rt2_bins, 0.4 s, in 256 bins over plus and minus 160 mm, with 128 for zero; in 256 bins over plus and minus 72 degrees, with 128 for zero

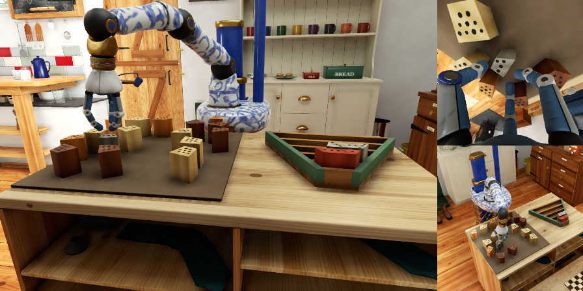R 641 -235 114, -5 -12 -99, 97 25 -8, 41, tips 0 -50 147, 15 9 147, -16 9 147. Base. Camera 1318 192 285, -94 -16 -30, -17 99 -2

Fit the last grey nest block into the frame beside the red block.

0 128 122 112 128 128 128 182 128 128 128 128 128 128 128 128 128 128 128 128
